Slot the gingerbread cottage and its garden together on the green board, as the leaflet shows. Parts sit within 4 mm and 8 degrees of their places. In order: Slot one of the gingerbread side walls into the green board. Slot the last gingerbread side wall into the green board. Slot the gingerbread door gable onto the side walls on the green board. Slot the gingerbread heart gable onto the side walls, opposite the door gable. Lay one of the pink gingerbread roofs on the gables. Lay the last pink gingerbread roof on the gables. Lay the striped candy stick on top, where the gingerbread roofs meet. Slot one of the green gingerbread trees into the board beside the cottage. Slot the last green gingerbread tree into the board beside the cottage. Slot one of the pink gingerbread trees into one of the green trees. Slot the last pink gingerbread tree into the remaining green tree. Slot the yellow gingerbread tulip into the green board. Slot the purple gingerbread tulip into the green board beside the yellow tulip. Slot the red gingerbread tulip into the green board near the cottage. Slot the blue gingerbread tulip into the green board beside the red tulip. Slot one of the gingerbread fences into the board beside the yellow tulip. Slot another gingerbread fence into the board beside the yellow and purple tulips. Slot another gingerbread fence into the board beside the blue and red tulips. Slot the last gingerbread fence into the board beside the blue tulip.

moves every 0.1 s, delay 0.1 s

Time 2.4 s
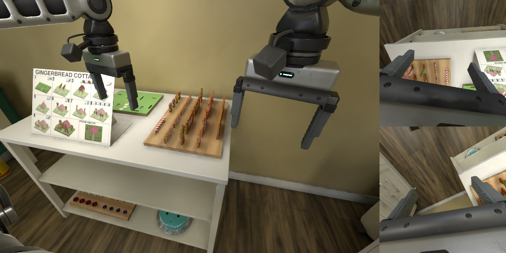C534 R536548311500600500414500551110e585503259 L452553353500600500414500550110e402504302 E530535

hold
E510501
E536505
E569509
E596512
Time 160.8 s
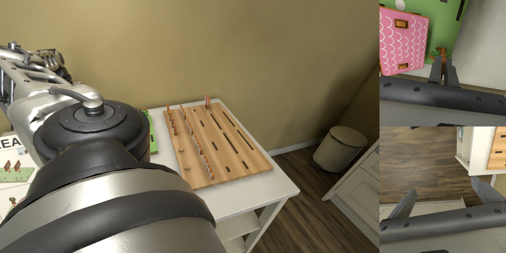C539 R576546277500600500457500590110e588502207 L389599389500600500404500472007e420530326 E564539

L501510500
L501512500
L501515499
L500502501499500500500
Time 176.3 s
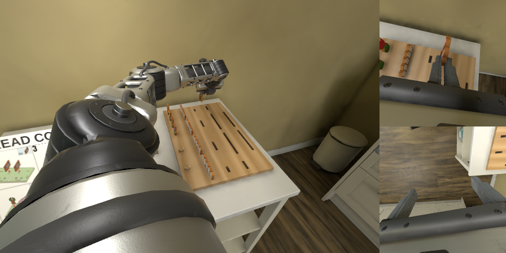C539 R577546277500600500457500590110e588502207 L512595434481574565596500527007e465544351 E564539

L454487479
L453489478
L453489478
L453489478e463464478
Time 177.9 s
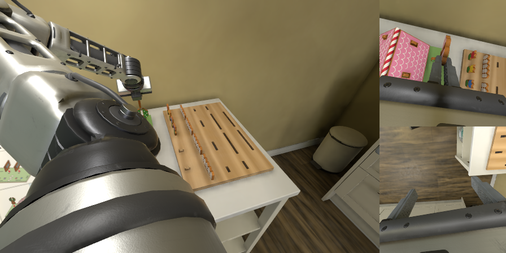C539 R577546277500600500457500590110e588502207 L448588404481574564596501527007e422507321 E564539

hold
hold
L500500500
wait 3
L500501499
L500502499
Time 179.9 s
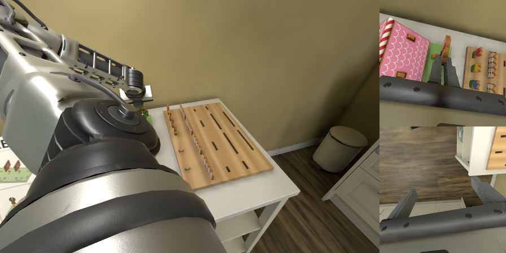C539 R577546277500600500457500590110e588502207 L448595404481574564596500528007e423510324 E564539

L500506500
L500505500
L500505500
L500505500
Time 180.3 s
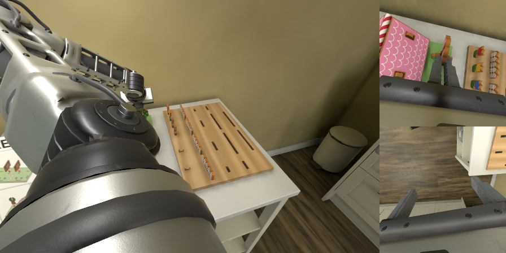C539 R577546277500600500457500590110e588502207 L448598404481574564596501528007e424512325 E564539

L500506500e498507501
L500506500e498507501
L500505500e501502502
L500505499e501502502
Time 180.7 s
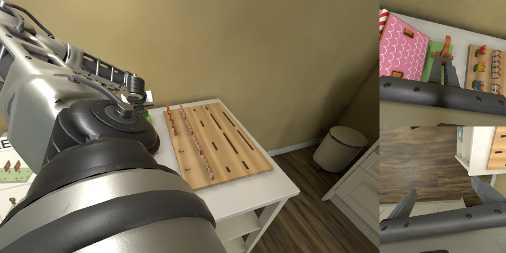C539 R577546277500600500457500590110e588502207 L448600404481574564596500528007e423514326 E564539

L500505500
L500505500501499499500
L500506500
L500506500500500500500
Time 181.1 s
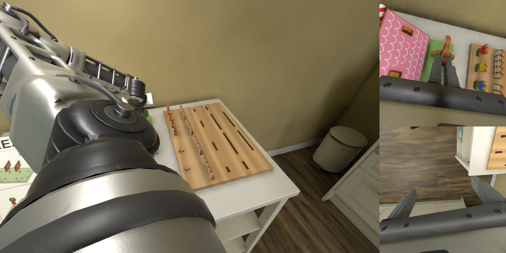C539 R577547277500600500457500590110e588502207 L448603404481574565596500528007e424515326 E564539

L500505500
L500505500
L500506500
L500506500
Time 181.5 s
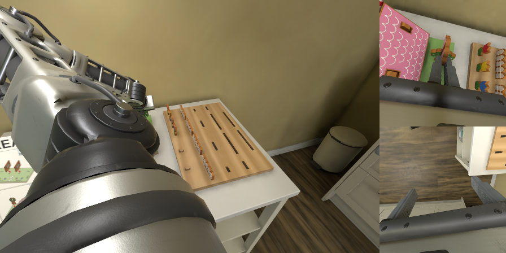C539 R577547277500600500457500590110e588502207 L448605404481574565596500528007e424516328 E564539

L500505500
L500505500
L500505500
L500505500
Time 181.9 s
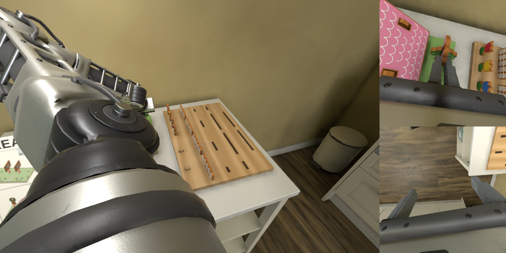C539 R577547277500600500457500590110e588502207 L448608404481574565596500528007e425517329 E564539

L500506500
L500506500
L500505499
L501505499
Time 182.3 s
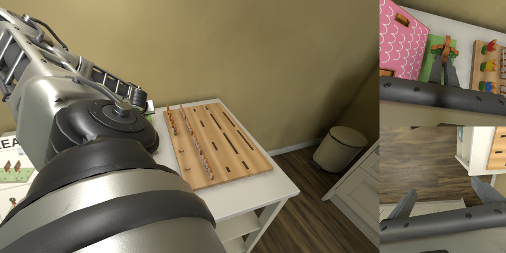C539 R577547277500600500457500590110e588502206 L448610404481574565596500528007e425519330 E564539

L501506500
L500505500
hold
hold
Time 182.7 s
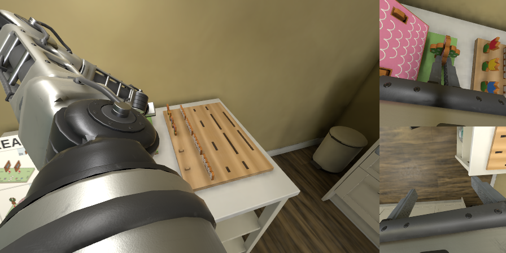C539 R577547277500600500457500590110e588502207 L448612404481574565596500528007e426519330 E564539

L499501500499500500517
hold
L500500500
hold
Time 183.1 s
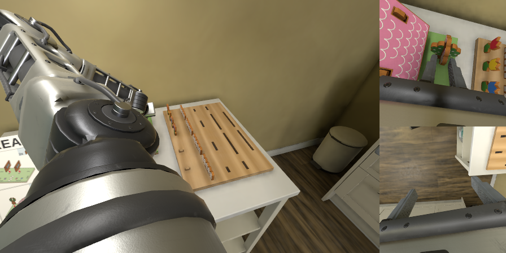C539 R577547277500600500457500590110e588502206 L448612404481574564596500528024e426519330 E564539

L500493500
L500483500
L500472500e492487487
L503464501e492487486
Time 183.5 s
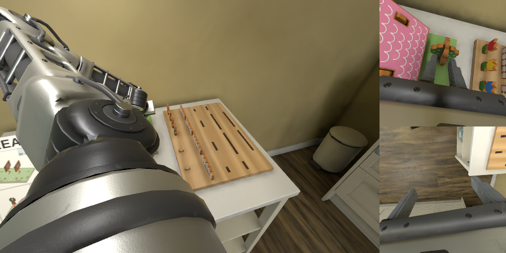C539 R577547277500600500457500590110e588502206 L448607404481574564596500528024e424516327 E564539

L509467505498500499500e498486492
L517478510494500498500e507493505
L525490514489500497500
L530498515485500496500
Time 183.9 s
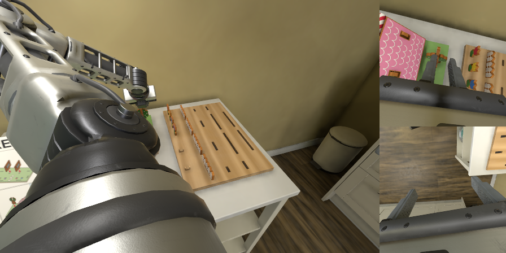C539 R577546277500600500457500590110e588502207 L453595407483579559596500528024e426513328 E564539

L532504514483500495500
L531507513482500495500
L529510512483501495500
L526512510485501495500
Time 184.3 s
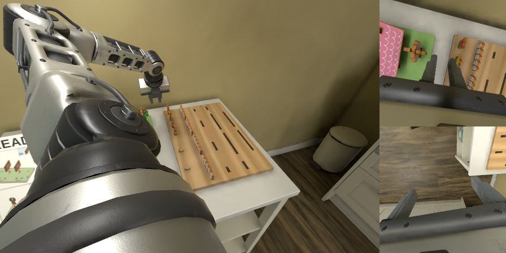C539 R577546277500600500457500590110e588502206 L467597413489592537596501528024e436521339 E564539

L522516509489500496500
L519523510
L514524508
L507519504
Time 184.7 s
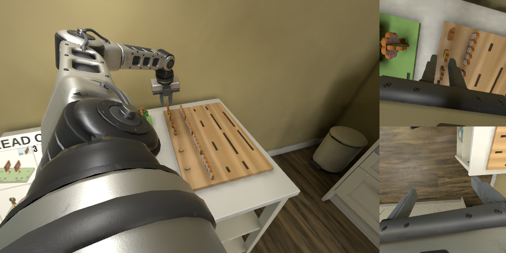C539 R577546277500600500457500590110e588502206 L476605418493597524596500528024e445530346 E564539

L501511502
L500505501
hold
hold
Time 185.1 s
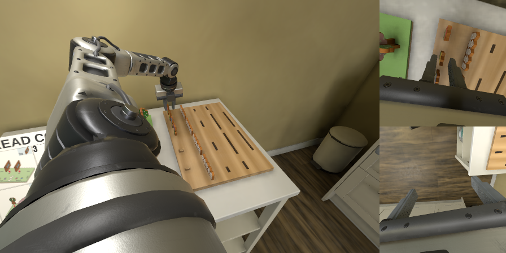C539 R577546277500600500457500590110e588502206 L477609418493597525596500528024e446532346 E564539

hold
L499506500500501500500
L499513500
L500517500
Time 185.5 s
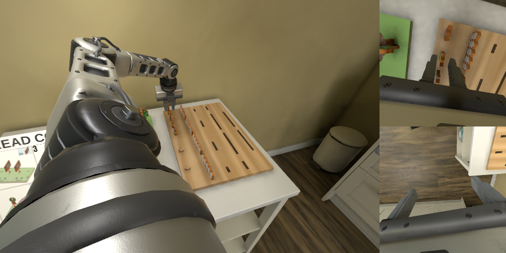C539 R577546277500600500457500590110e588502207 L477612418493597525596500527024e447532347 E564539

L501517500
L500513500
L500509500
L500505500
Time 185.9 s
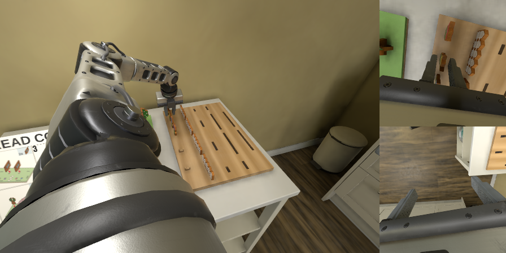C539 R577546277500600500457500590110e588502207 L477618418493597525596500527024e449534348 E564539

hold
hold
L500499500500500500476
hold
hold
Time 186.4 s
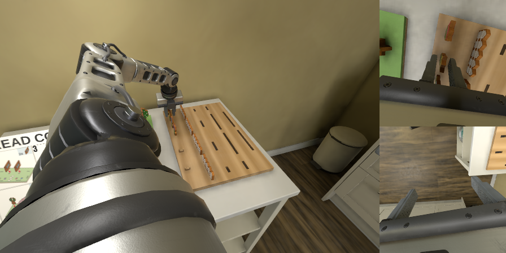C539 R577546277500600500457500590110e588502207 L477618418493597525596500527008e449535348 E564539

L500500500
hold
hold
L500490500
L499479499
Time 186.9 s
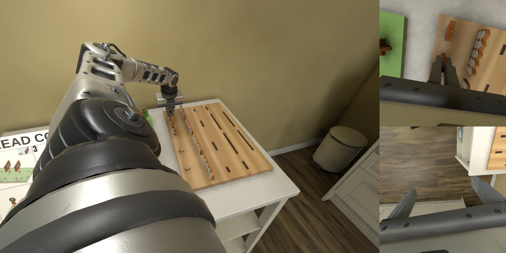C539 R577546277500600500457500590110e588502206 L477617418493597525596500527007e449534347 E564539

L496467497
L492459494
L484457489
L477460484500499500500e473478481
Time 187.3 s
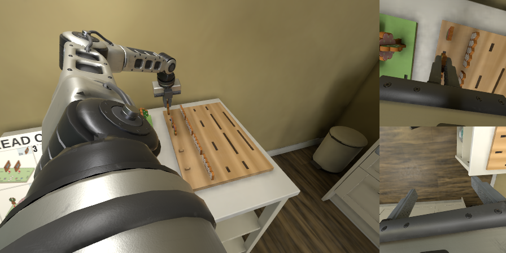C539 R577546277500600500457500590110e588502207 L473600416493596525596500527007e441526343 E564539

L477471483499494500500
L479483485499488500500
L483490488500484500500
L483492489500482500500
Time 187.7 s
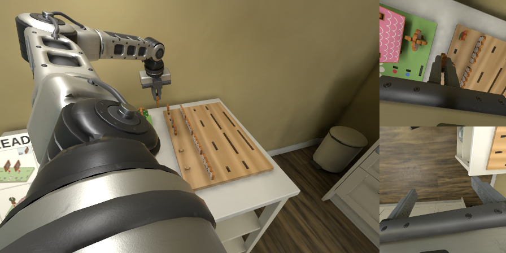C539 R577546277500600500457500590110e588501207 L464590409489597524591500542007e433519337 E564539

L482493488499482500500
L480493486499482500500
L477494484500481500500
L473494481500481500500
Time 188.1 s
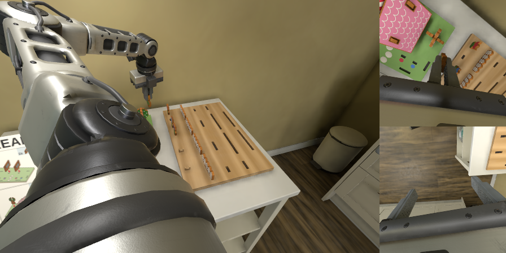C539 R577546277500600500457500590110e588501207 L455587403483597520575500566007e429514332 E564539

L471494479500482500500
L470494478500482500500
L469494478499481500500
L469494478499481500500
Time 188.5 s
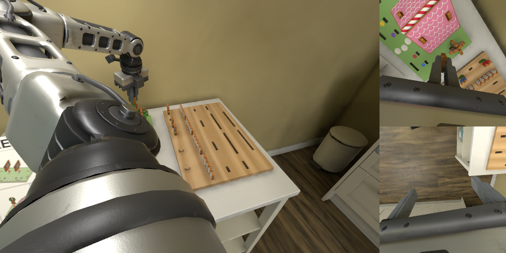C539 R577546277500600500457500590110e588502207 L441585394479597514554500584007e424509324 E564539

L469495477500482500500
L469494477500482500500e489493480
L470494478499481500500
L471495479499481500500
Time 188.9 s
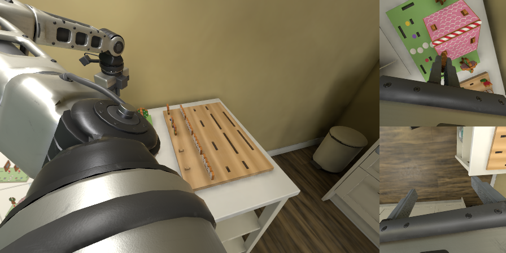C539 R577546277500600500457500590110e588502207 L428582384476597507528500596007e419505315 E564539

L473496480500482501500
L476498481500482501500
L479501484500482500500
L481502487500482500500
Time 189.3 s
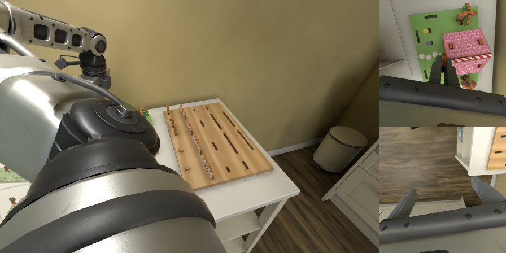C539 R577546277500600500457500590110e588502207 L417582375474597500500500600007e417503309 E564539

L484503488499482500500
L486505488499483500500
L484509488500487500500
L481514487500492500500
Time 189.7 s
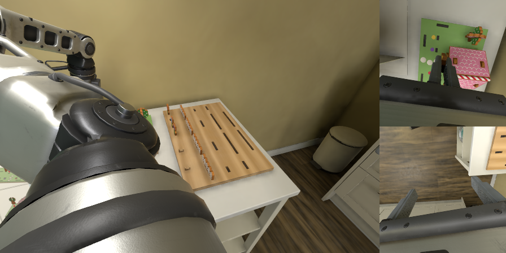C539 R577546277500600500457500590110e588502206 L410584370475597493475500597007e416503307 E564539

L481522487
L483530487
L487535491
L492537494
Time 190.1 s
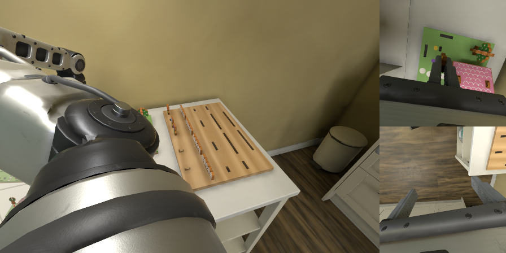C539 R577546277500600500457500590110e588502207 L402596365476597493473501596007e414507306 E564539

L496536497
L498533499
L499526500
L500517500
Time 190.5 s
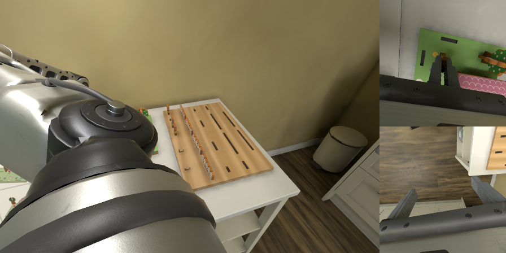C539 R577546277500600500457500590110e588502206 L401611364476597492473501596007e413514310 E564539

L501509500
L500504500
L500502500
hold
